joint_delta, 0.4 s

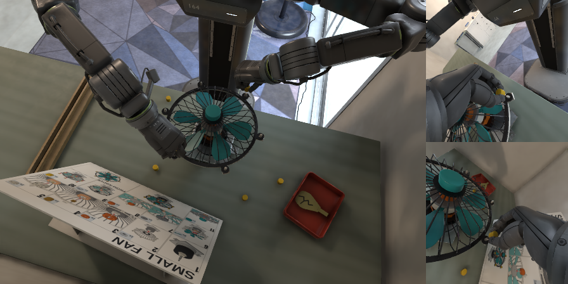R joints 101 23 -99 80 111 -52 -17, 573 16 174, 0 0 -100, 36 93 0, 7, tips 12 28 104, 20 48 105, 6 48 106, -8 36 47, -18 35 42. L joints 111 63 -105 124 131 -66 -58, 353 149 173, 0 1 -100, 37 93 1, 7, tips 12 -29 104, 20 -49 105, 5 -48 105, -8 -36 47, -19 -35 43. Torso joints 645. Base. Camera 793 144 732, -42 -7 -90, -25 97 4

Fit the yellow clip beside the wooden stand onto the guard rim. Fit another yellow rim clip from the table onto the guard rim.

R488501498499493508496493t503517494i498491496m499491496r500500500l500499501 L486502494502487510494493t502483494i498509496m500508496r500500500l501501500 B500500500
